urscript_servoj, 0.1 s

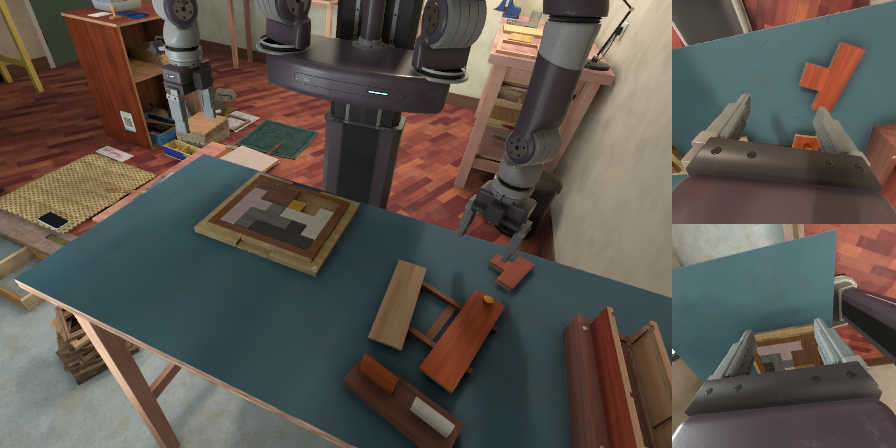R joints 30 30 -2 146 2 6 -115, 280 -313 1005, 0 1 -100, -99 11 0, 81. L joints 35 28 50 93 5 9 -66, 319 361 888, 0 -1 -100, 45 89 -1, 89. Torso joints 813. Base. Camera 941 182 1372, -75 -17 -64, -28 96 8
servoj([0.5156, 0.5301, -0.0331, 2.5418, 0.0378, 0.1032, -2.0120]) # right
rq_move(36) # right
servoj([0.6038, 0.4865, 0.8805, 1.6261, 0.0875, 0.1549, -1.1578]) # left
rq_move(14) # left
set_torso([0.813])
set_base([0.000, 0.000, 0.0000])

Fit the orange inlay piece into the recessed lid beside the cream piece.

servoj([0.5159, 0.5310, -0.0333, 2.5409, 0.0327, 0.1032, -2.0070]) # right
servoj([0.7275, 0.5702, 0.8391, 1.5360, 0.0180, 0.1993, -1.2563]) # left
set_base([0.000, 0.000, 0.0001])
